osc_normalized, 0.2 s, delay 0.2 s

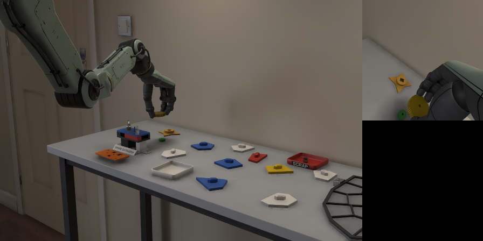R 754 266 116, 4 0 -100, 100 0 4, 40, tips 20 25 148, 31 85 150, 8 84 149, -14 50 69. Camera -401 -961 499, 70 68 -24, 69 -72 -1

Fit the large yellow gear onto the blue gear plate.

[-0.262, -0.004, 0.011, 0.000, 0.000, 0.000, 0.55, 0.000, 0.000, 0.000, 0.000, 0.000, 0.000, 0.000, 0.000, 0.000, 0.000, 0.000, 0.000]
